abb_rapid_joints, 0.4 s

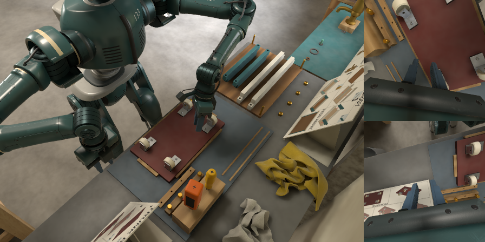R joints 92 77 -86 130 -86 95 -128, 335 -303 199, 0 -1 -100, -2 100 -1, 28. L joints 89 34 -100 113 81 -63 129, 418 41 119, 12 -28 -95, -74 62 -27, 28. Torso joints 403. Base. Camera 754 -457 963, -37 45 -81, 75 66 2
T_ROB_R: MoveAbsJ [92.3,77.3,-86.1,129.9,-86.2,94.8,-128.3], vmax, fine, tool0;
T_ROB_R: g_MoveTo 27.9;
T_ROB_L: MoveAbsJ [88.5,34.1,-99.9,112.6,80.9,-63.3,129.2], vmax, fine, tool0;
T_ROB_L: g_MoveTo 28.0;
Set_torso [402.9];
Set_base [0.0,0.0,0.0];

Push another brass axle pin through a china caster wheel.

T_ROB_R: MoveAbsJ [92.5,77.3,-86.0,129.9,-85.9,94.9,-128.3], vmax, fine, tool0;
T_ROB_L: MoveAbsJ [94.9,9.3,-106.8,95.3,71.8,-74.0,119.0], vmax, fine, tool0;
Set_torso [401.5];
